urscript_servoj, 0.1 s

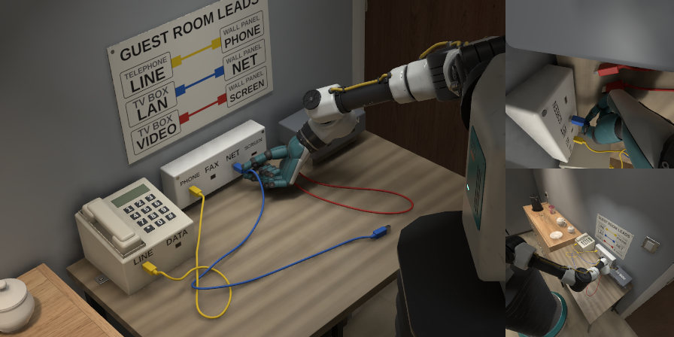R joints -14 63 69 123 -31 111, 407 -606 56, 98 18 -3, -3 3 -100, 0, tips 15 39 125, 16 61 125, 6 43 74, -10 40 66, -21 39 60. Torso joints 389. Base. Camera 289 830 1070, 6 -82 -57, -100 -3 -7
servoj([-0.2481, 1.0944, 1.1990, 2.1494, -0.5404, 1.9453])
rq_move(255)
set_thumb([0.015, 0.039, 0.125])
set_index([0.016, 0.061, 0.125])
set_middle([0.006, 0.043, 0.074])
set_ring([-0.010, 0.040, 0.066])
set_little([-0.021, 0.039, 0.060])
set_torso([0.389])
set_base([0.000, 0.000, 0.0000])

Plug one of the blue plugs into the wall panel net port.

servoj([-0.2447, 1.0870, 1.1843, 2.1770, -0.5462, 1.9138])
set_thumb([0.016, 0.047, 0.122])
set_index([0.017, 0.053, 0.123])
set_middle([0.006, 0.043, 0.072])
set_ring([-0.010, 0.041, 0.064])
set_little([-0.021, 0.039, 0.059])
set_base([0.000, 0.000, -0.0001])
